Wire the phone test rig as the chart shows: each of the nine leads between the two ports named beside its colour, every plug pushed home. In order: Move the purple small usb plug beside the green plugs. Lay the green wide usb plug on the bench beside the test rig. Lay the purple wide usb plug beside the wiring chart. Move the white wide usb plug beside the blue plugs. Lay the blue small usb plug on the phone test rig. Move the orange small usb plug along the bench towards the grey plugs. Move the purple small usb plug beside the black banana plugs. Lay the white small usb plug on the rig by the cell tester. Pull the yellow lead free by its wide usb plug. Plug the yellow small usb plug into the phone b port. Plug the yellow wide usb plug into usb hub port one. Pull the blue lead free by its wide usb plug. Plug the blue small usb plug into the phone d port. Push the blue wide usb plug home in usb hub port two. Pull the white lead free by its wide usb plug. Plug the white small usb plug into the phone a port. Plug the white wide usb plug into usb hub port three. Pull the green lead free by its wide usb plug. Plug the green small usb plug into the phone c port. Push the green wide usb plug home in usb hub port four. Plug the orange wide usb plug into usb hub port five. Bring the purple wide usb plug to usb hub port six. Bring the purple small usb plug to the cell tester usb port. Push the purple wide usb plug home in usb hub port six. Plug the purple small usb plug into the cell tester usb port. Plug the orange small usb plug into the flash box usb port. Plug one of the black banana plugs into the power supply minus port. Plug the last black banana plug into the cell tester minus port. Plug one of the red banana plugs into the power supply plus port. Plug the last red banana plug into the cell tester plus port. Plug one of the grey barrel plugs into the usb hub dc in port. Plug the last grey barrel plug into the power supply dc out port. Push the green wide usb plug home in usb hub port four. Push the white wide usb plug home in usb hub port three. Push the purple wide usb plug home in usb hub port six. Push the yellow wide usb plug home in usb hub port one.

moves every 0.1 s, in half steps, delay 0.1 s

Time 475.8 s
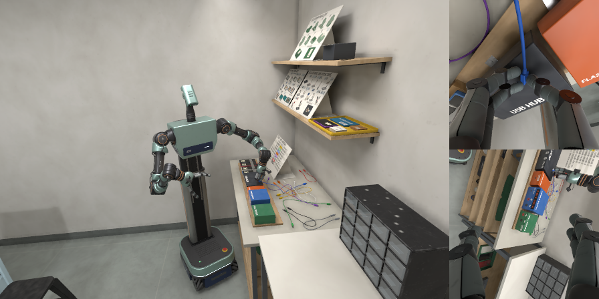C521 R451674561567565536552424538126t500425646i512574647m488574647e374687588 L548721650481597518431500427007t500513645i512486646m488491644e546656717

hold
hold
Li500499500m500500499
Lm500501499
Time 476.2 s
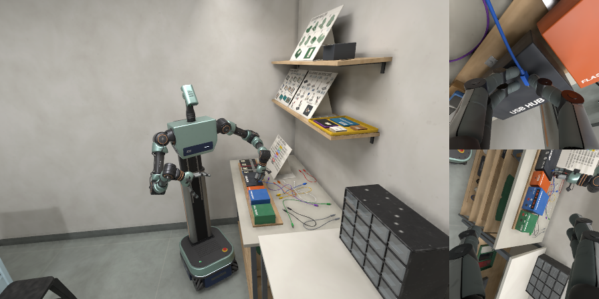C521 R451674561567565536552424538126t500425646i512574647m488574647e374687588 L548721650481597518431500427012t500515645i512485646m488487646e546656717

Li500498500
hold
R497498503 L498492501t500501500i500497501m500498501
R495498504 L498474501t500502501i500497502m500497501
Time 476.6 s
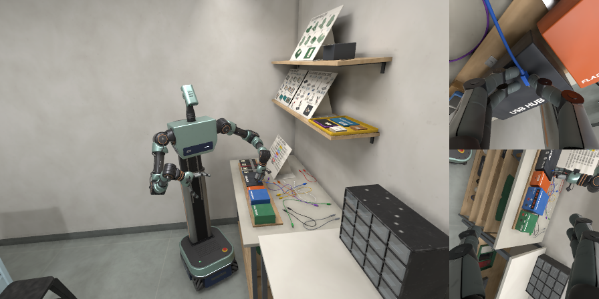C521 R451674561567565536552424538126t500425646i512574647m488574647e374687588 L548721650481597518431500427012t500515645i512485645m488487645e546656717

R495498504 L498452501i500499501m500497501
R494498505497500500500 L498434501503500500500i500501500
L501432502504504502500t500501500m500498500
R493498504 L510450502501516502500
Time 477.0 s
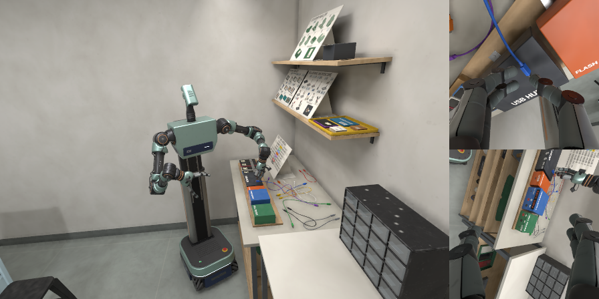C521 R450674561567565536552424539126t500425646i512574647m488574647e373687588 L548712650482596519431501427016t500517645i512483647m488485646e553644717

R493498504500498500500 L515476503498528504500t500501500m500499500
R494498505 L521490503497534505500
R497498505497500500500 L524494504495536504500
R495498504 L525496505495538504500
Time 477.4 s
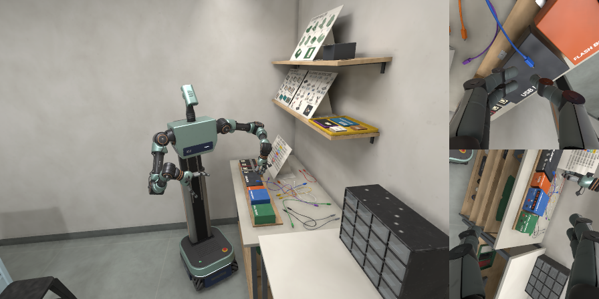C521 R449674562567565536552424540126t500425646i512574647m488574647e372687588 L552706650483596522420499440017t500517645i512483647m488484646e557636715

R494498505 L524496504495538504500
R494498505500498500500 L523496502494538505500
R494498505 L524494504495538504500
L524494504497538505500
